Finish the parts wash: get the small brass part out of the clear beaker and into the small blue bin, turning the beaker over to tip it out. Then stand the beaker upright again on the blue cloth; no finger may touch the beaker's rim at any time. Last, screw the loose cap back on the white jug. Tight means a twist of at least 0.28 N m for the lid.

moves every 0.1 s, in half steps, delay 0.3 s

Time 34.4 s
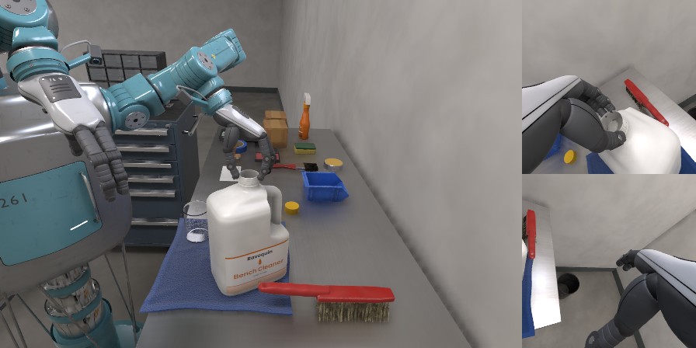C528 R447555342503600503570500429096t515470611i521623612m504627610e378517305 L498573381500597475400500500037t516474624i522423626m504422625e480525467

R543542550525510471500t500509505i500494503m500497501 L504474516t500517500i500489500m500490500
R541542550524510469500t500497498i500503499m500501500 L508474525500498500500t500520500i500486500m500486500
R541544550524510469500i500505497 L515488539503496501500i500491500m500491500
R543548550524512469500 L523508553507494502500i500498500m500497500
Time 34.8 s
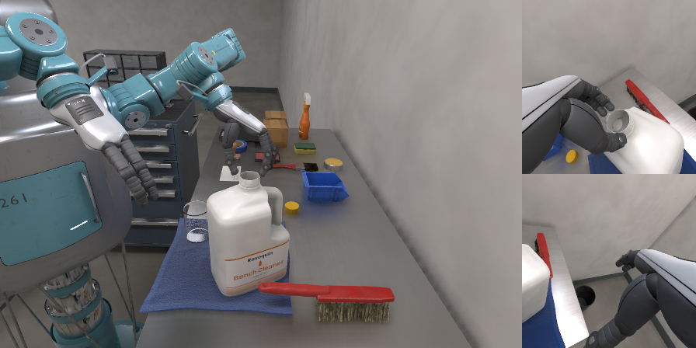C528 R456562351522596516564498424096t515471612i521623612m504625612e381520306 L499570382500597475400500500045t515478624i522419626m504417625e480524468

R541554544524512469500t500497498 L532536565509494501500m500502500
R536558537522512470500e535566508 L539558571509492501500m500503500
R530556527522510474500 L540566574509490501500
R523552519519508477500 L540568574509490501500
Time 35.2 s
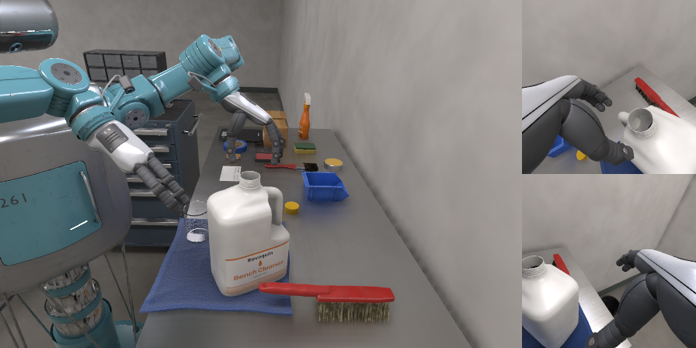C528 R465570360542586528559498419096t515468611i521625611m504626612e388528308 L502569390500597476400499497073t515495624i522408626m504406625e479529474

R515540511514506481500 L541568576509490501500
R509528507508504488500 L544568577511490500500
R505514502 L544568577511492500500
L541568576512492502500e464590523
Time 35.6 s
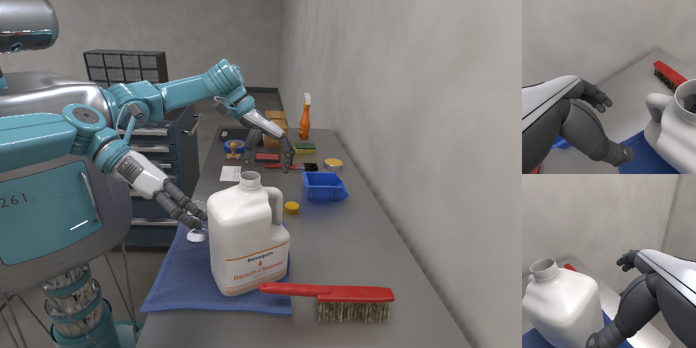C528 R472582367561570537552500414096t515468610i521626610m504626612e394541309 L511583407500599483400499490072t515496624i522409626m504409625e478548484

R500500500 L541568576512490502500e462570519
L541568576511490500500e460558518
L542570574509490501500e461552515
L539570573509490501500e465538514
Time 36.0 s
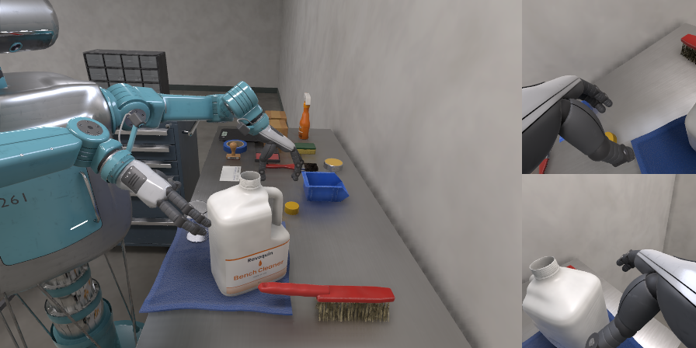C528 R474584368564567538551500414096t515468610i521626610m504626612e395545309 L520598423500599490401498484072t515496624i522409626m504409625e472571489

L534566564508492499500
L529556551508494499500
L521542537506494500500
L514528525
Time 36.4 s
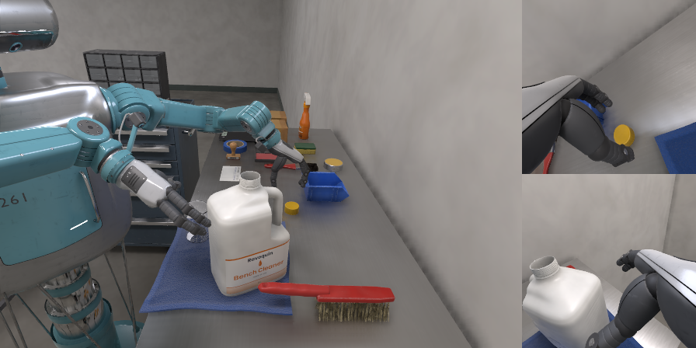C528 R474584368564567538551500414096t515468610i521626610m504626612e395545309 L529612439500600496403499477072t515496624i522409626m504409625e464582493

L507514512
hold
hold
hold
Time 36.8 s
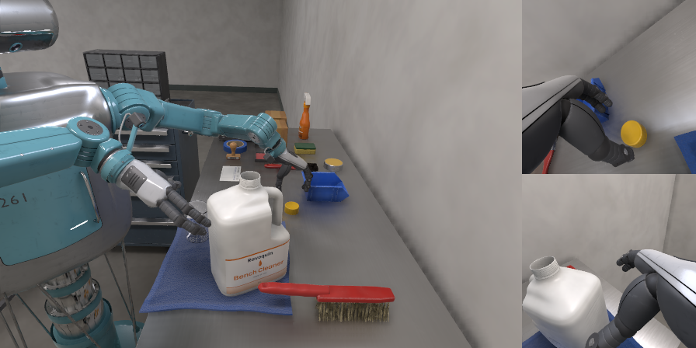C528 R474584368564567538551500414096t515468610i521626610m504626612e395545309 L533620446500600500403500474072t515496624i522409626m504409625e461585494

R507502502e501512497 L499504498t500494500i500503500m500505500
R516506502e508528503 L499512498
R527514504e513536512 L500524500i500503500m500505500
R535524508e516534518 L500532500i500503500m500503500
R541530516 L502540499i500503500
